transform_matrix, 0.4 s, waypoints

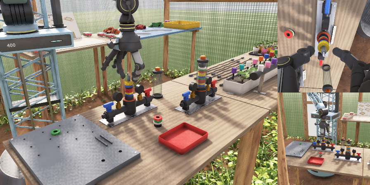R 587 356 159, 0 -1 -100, -94 -34 0, 44, tips 0 -35 176, 30 125 157, 0 33 178, -30 123 158. Camera 1447 -20 459, -83 41 -37, 45 89 -2
matrix: 0.337 -0.941 0.000 0.587 -0.941 -0.337 -0.012 0.356 0.011 0.004 -1.000 0.159; gripper: 0.044; thumb: 0.000 -0.035 0.176; index: 0.030 0.125 0.157; middle: 0.000 0.033 0.178; ring: -0.030 0.123 0.158

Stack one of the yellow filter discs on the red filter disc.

matrix: 0.336 -0.942 0.000 0.587 -0.942 -0.336 -0.010 0.356 0.009 0.003 -1.000 0.143; middle: 0.000 0.032 0.178; ring: -0.030 0.125 0.157
